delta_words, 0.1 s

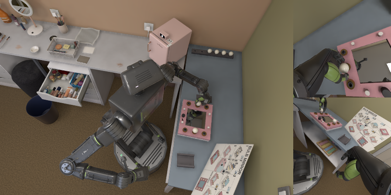R -27 1321 239, -2 96 27, 98 -3 18, 26, tips 15 18 124, 15 75 126, 6 43 74, -10 40 66, -21 39 59. L 391 1352 716, -35 93 -4, -93 -36 -10, 43, tips 15 -17 124, 24 -76 125, 7 -76 126, -10 -41 66, -21 -40 59. Base. Camera 1441, 0 87 49, 100 0 0

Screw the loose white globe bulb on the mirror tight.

R right 0 close 1t500500500i500500500m500500500r500500500l499500500 L right 1 tipaway 0 close 1t500500500i500500500m500500500r500500500l500500500 B500500500
